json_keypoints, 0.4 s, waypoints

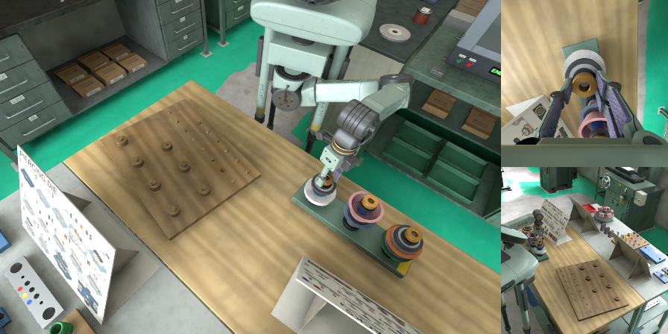R 560 220 160, 0 0 -100, -84 55 0, 38. Base. Camera 1059 138 835, -54 -17 -82, -37 93 5
{"arm": {"points": [559.6, 220.6, 280.4, 584.2, 204.5, 160.5, 535.5, 236.4, 160.3]}, "base": [0.0, 0.0, 0.000]}

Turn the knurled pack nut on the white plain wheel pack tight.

{"arm": {"points": [559.8, 220.8, 280.5, 562.2, 197.0, 160.6, 557.5, 244.1, 160.5]}, "base": [-0.1, -0.1, 0.000]}
